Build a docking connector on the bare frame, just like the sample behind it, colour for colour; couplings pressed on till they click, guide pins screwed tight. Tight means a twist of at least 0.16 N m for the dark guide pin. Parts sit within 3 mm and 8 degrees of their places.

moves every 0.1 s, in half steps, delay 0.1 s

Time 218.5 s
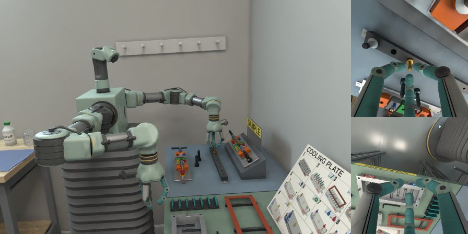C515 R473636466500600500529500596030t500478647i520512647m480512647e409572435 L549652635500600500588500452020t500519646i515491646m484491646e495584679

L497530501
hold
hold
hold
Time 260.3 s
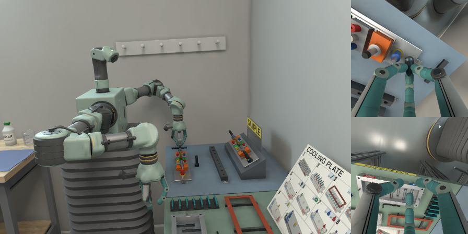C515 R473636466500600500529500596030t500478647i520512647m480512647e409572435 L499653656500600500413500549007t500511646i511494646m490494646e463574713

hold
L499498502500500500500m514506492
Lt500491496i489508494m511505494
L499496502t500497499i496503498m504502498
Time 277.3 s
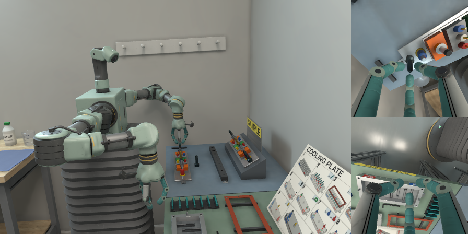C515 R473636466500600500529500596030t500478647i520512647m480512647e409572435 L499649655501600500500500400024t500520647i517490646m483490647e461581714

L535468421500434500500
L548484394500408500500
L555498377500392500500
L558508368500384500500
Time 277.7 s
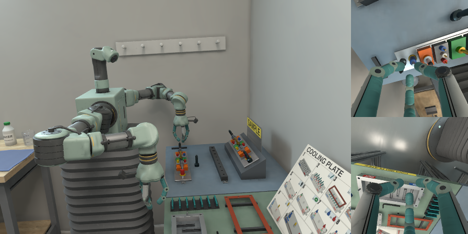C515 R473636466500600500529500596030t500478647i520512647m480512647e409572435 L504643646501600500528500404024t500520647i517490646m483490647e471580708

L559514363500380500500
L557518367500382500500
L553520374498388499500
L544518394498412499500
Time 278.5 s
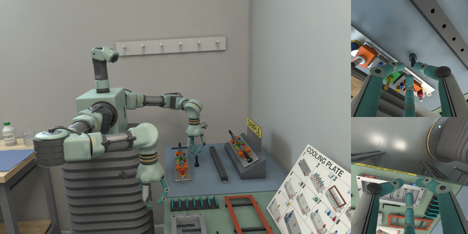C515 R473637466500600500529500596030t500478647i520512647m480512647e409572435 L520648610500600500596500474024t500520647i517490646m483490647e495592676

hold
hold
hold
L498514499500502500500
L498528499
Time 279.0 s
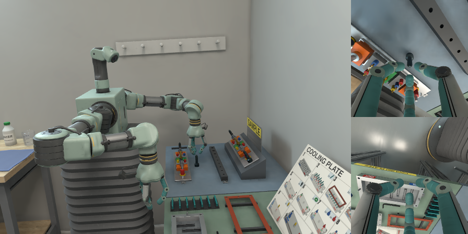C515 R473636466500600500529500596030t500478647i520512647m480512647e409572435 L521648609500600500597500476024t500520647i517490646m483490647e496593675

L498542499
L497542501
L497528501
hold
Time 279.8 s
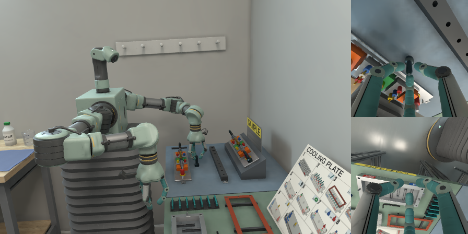C515 R473636466500600500529500596030t500478647i520512647m480512647e409572435 L521656608500600500597500476024t500520647i517490646m483490647e495597674

Lt500495500i497502500m504502500
Li496502500m505502500
Lt500494500i496502500m505502500
Lt500494500i496503500m505503500
Lt500494500i496503500m505503500
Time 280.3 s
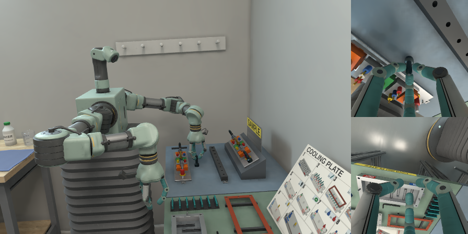C515 R473636466500600500529500596030t500478647i520512647m480512647e409572435 L521656608500600500597500476015t500515647i514492647m487492647e495597674

Lt500499500i498501500m505503500
Lt500495497i494504496m507504496
Lt500486492i484509489m516510488
Lt500483491i480511487m519511486
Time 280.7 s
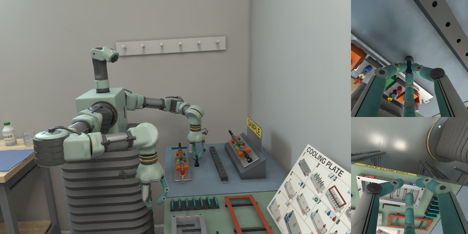C515 R473637466500600500529500596030t500478647i520512647m480512647e409572435 L521656608500600500597500476010t500513647i513493647m489494648e495597674

Li482510488
Li482511488
L497492501t500485491i481511488m519511487
L496484500500496500500t500484491i481512487m520511486
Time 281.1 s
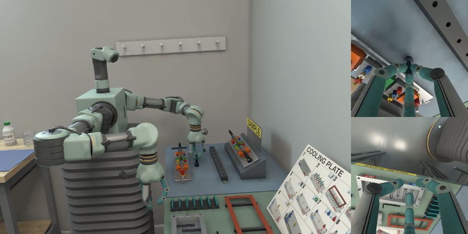C515 R473637466500600500529500596030t500478647i520512647m480512647e409572435 L521656608500600500597500476008t500511646i511493646m490494646e495597674

L488462484500474500500
L479438468500446500500i480512486m521512485
L464422441500412500500t500483490
L455418422500386500500t500482490i478513485m522513484
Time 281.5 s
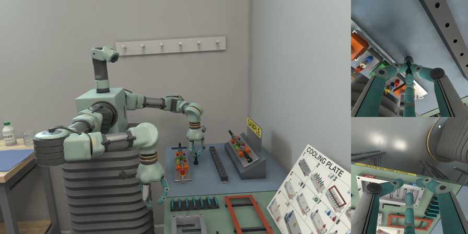C515 R473636466500600500529500596030t500478647i520512647m480512647e409572435 L520650606500600500600500491007t500511646i511493646m490494646e496596673

L446424403500370500500t500480488i476515482m525514481e531508408
L441432396500364500500e530516390
L438448390500362500500e525524381
L436464389500362500500e522514384
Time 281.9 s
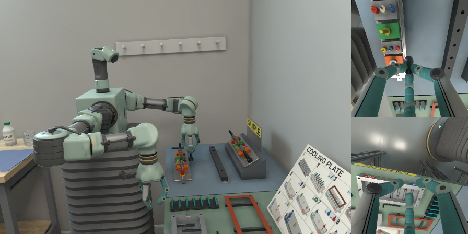C515 R473637466500600500529500596030t500478647i520512647m480512647e409572435 L512639591500600500584500554007t500511646i511493646m490494646e501596661

L438494394500366500500e516510390
L444520404500372500500e509510406
L456550427500390500500e501520429
L468570450498410499500e494534458
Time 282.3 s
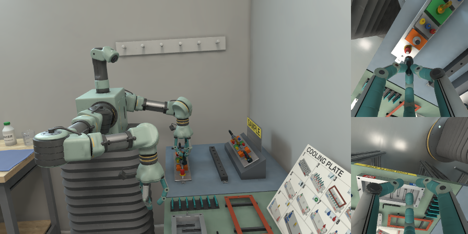C515 R473637466500600500529500596030t500478647i520512647m480512647e409572435 L503639574500600501529499596007t500511646i511493646m490494646e504598643

L482564474498440499500e493530480
L492546491e494522494
Le498506499
L497506501
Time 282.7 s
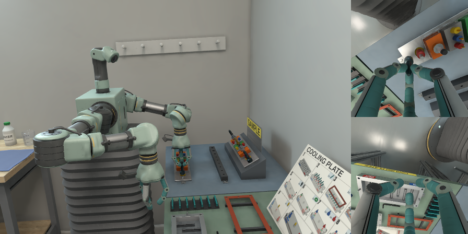C515 R473636466500600500529500596030t500478647i520512647m480512647e409572435 L501648570500600501496499600007t500511646i511493646m490494646e503602638

hold
hold
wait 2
L500500504
L502502505
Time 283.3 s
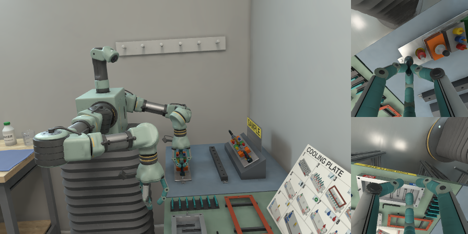C515 R473637466500600500529500596030t500478647i520512647m480512647e409572435 L500649569500600500496500600007t500511646i511493646m490494646e503602638

L502504505
L501504503
L499504502
L499504502
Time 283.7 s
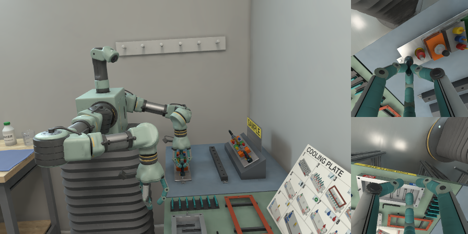C515 R473637466500600500529500596030t500478647i520512647m480512647e409572435 L501650570500600500496500600007t500511646i511493646m490494646e503603639

L496506503
L496508503
L498510503
L499510502
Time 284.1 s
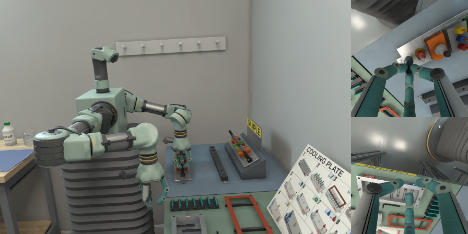C515 R473637466500600500529500596030t500478647i520512647m480512647e409572435 L501651570500600500496500600007t500511646i511493646m490494646e502603639

L499508502
hold
hold
L498500503500520500500
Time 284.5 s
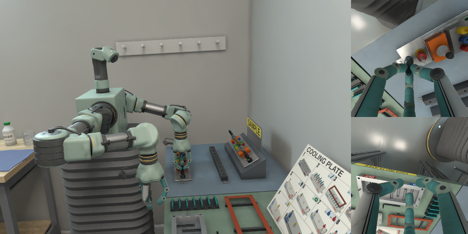C515 R473636466500600500529500596030t500478647i520512647m480512647e409572435 L501652570500600500496500600007t500510646i511493646m490494646e502604639

L499500502500544500500t500481489i477514484m524514482e508474502
L499502502500584500500t500482489i478514485m523513483
L498502503500620500500t500483490i479514486
L498502503500646500500m522512484
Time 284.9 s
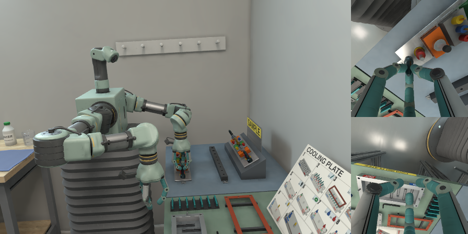C515 R473637466500600500529500596030t500478647i520512647m480512647e409572435 L501652570500600500521500598007t500510646i511493646m490494646e503602639

L498502503500658500500i480513486
L498502503500664500500m522512485
L498502503500664500500
L497502505500666500500
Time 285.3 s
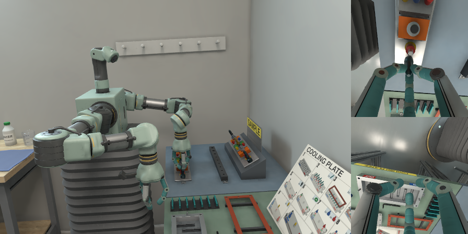C515 R473637466500600500529500596030t500478647i520512647m480512647e409572435 L501653569501600500586500552007t500510646i511492646m490494646e505593640

L497502505500664500500t500484491i481514487m522512485
L497502505500666500500
L497502505500664500500
L497502505500666500500i483515488m523510485
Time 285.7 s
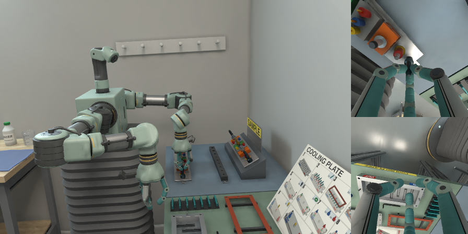C515 R473637466500600500529500596030t500478647i520512647m480512647e409572435 L501653569500600499595500468007t500510646i510492645m489495646e506584640

L499502506500664500500
L499502506500666500500
L499502506500666500500
L499502506501666498500
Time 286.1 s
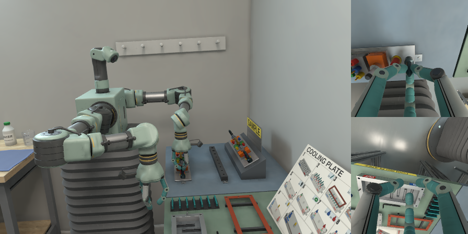C515 R473637466500600500529500596030t500478647i520512647m480512647e409572435 L501653569499600499537499407007t500511646i510493646m489495646e507576638

L502502505501664498500
L502502505501664498500
L502502505500664500500
L502502505500666500500
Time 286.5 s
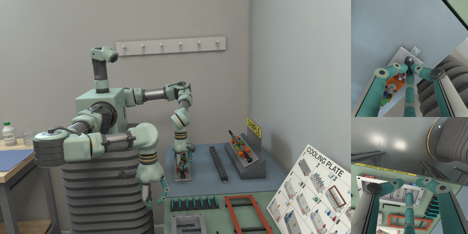C515 R473636466500600500529500596030t500478647i520512647m480512647e410572435 L501653569499600500453499412007t500511646i510493646m489495646e506569636

L502502505500666500500
L502502505500666500500
L502502505499664497500
L501502503499664497500i483514488m523508485
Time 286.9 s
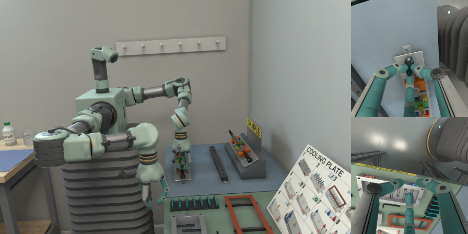C515 R473636466500600500529500596030t500478647i520512647m480512647e410572435 L501653570499600500402499480007t500511646i511493646m490495646e506563633

L501502503499666497500
L501502503500666500500
L501502503500658500500
L501502503500616500500
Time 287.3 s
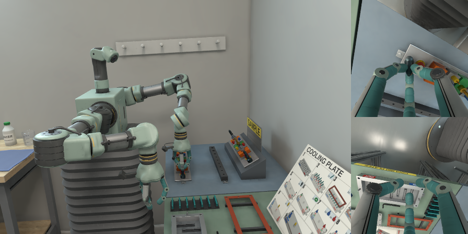C515 R473636466500600500529500596030t500478647i520512647m480512647e410572435 L501653570500600500421500562007t500511646i511494646m490494646e505559631

L501502503501570498500
hold
hold
hold
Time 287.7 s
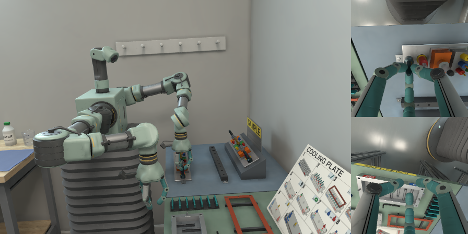C515 R473637466500600500529500596030t500478647i520512647m480512647e410572435 L501653570500600500452500587007t500511646i512494646m491494646e504557630

Lt500483490i482514487m521510486
Lt500487493i486511491m516507490
Lt500496498i495504497m506503497
L499500502500496500500t500501500i501500500m499500500
L499500502500480500500t500502500i501499500m498499500
L497500501500458500500t500503500i502499500m497498500
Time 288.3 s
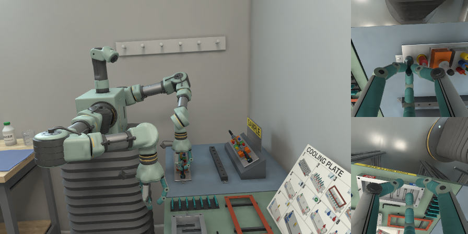C515 R473636466500600500529500596030t500478647i520512647m480512647e410572435 L501653570500600500452500588010t500512646i513493646m490494646e504556629

L497498501498418499500t500504500i503498500m497498500
L497496501498382499500t500505500i503498500m496498500e506526510
L497496501498356499500i502498500
L497496501500344500500i500499500
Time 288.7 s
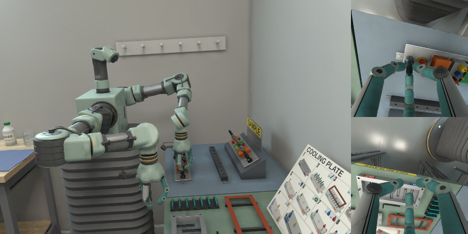C515 R473637466500600500529500596030t500478647i520512647m480512647e409572435 L501653570500600500426500567018t500517647i516491646m486492646e505558630

L497498501499340502500
L499498502500338500500
L499498502500338500500
L496498503500338500500
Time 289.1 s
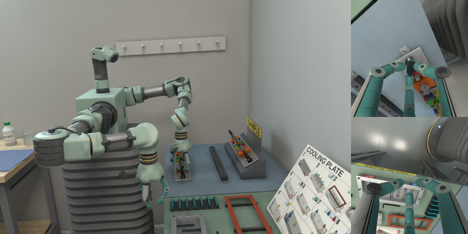C515 R473636466500600500529500596030t500478647i520512647m480512647e409572435 L501653569500600500400500490021t500519647i516490646m485491646e506563633

L496498503500338500500
L496498503500338500500
L499498502500340500500
L499498502500340500500
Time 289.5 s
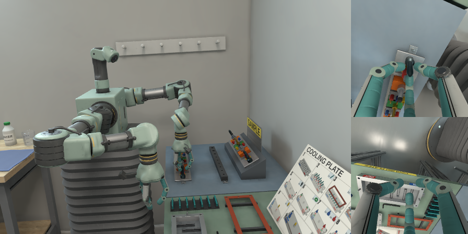C515 R473637466500600500529500596030t500478647i520512647m480512647e409572435 L501653570500600500443500418021t500519647i516490646m485491646e506568635

L499498502500340500500
L497498501500338500500
L496498503500338500500e500548512
L496498503500338500500
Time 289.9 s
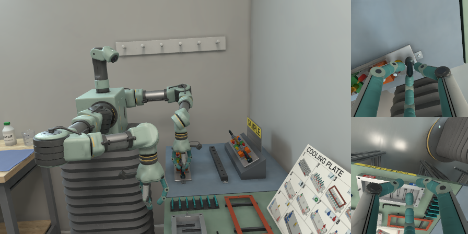C515 R473636466500600500529500596030t500478647i520512647m480512647e409572435 L501653569499600500524500403021t500519647i516490646m485491646e507573637

L496498503500338500500
L499496502500338500500
L499498502502338501500
L499498502502338501500e495558502
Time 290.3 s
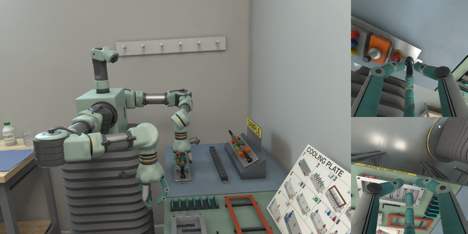C515 R473637466500600500529500596030t500478647i520512647m480512647e409572435 L501653569500600499589500455021t500519647i516490646m485491646e506581639

L497498501502338501500
L496498503500338500500
L496498503500338500500
L498498503500338500500
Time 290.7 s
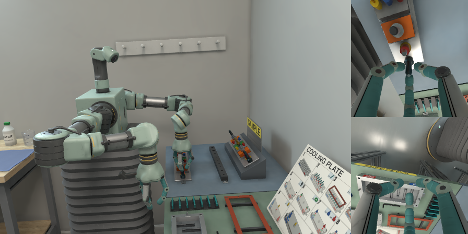C515 R473636466500600500529500596030t500478647i520512647m480512647e409572435 L501653569499600500593501538021t500519647i516490646m485491646e506590640

L499498502500340500500
L499498502500340500500
L497498501500340500500
L497498501500346500500
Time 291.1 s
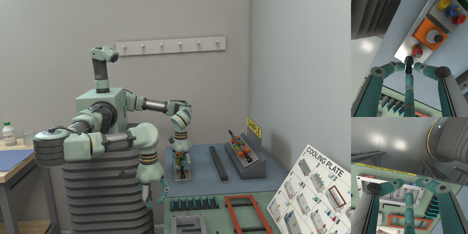C515 R473636466500600500529500596030t500478647i520512647m480512647e409572435 L501653570500600500532501595021t500519647i516490646m485491646e504598640

L496498503502386501500
L498498503500432500500
hold
hold
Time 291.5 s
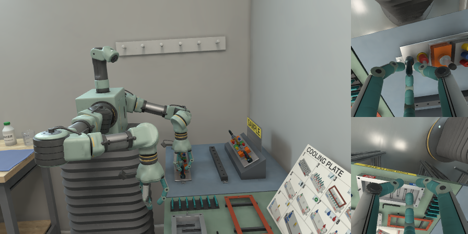C515 R473637466500600500529500596030t500478647i520512647m480512647e409572435 L501653569499600500465500594021t500519647i516490646m485491646e502605639

hold
hold
L497498501t500496500i497502500m503502500
Lt500495500i496502500
Lt500495500i496502500m503502500
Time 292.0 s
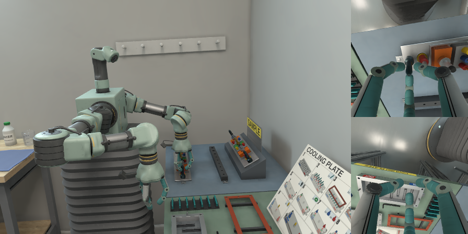C515 R473637466500600500529500596030t500478647i520512647m480512647e409572435 L501653570500600499462500592019t500518647i516491646m485491646e502605639

Lt500495500i496503500m504502500
Lt500499500i496503500
Lt500501500i500501500m504502501
Lt500496498i495503497m503502498
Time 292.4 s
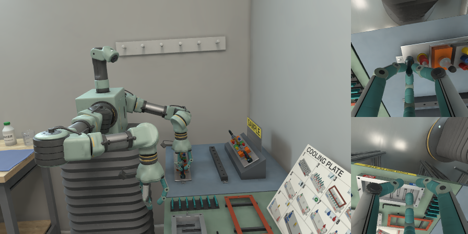C515 R473636466500600500529500596030t500478647i520512647m480512647e409572435 L501653569500600500462500592011t500513647i512493647m489493647e502605639

Lt500488495i487507493m511506493
Lt500485493i484509490m514508490
hold
L499496502500504500500
L499496502500520500500t500488494
L499496502500542500500
